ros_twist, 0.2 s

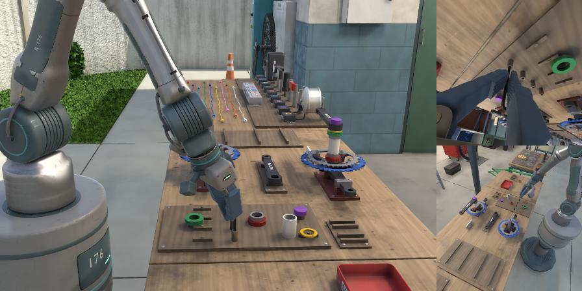R 481 22 68, 28 30 -91, -73 68 0, 4. Base. Camera 680 -838 513, -24 92 -32, 97 26 0

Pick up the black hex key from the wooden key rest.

twist: {linear: {x: -0.002, y: 0.002, z: -0.008}, angular: {x: 0.00, y: 0.00, z: 0.00}}
gripper: {position: 0.000}
cmd_vel: {linear: {x: 0.000, y: 0.000}, angular: {z: 0.00}}
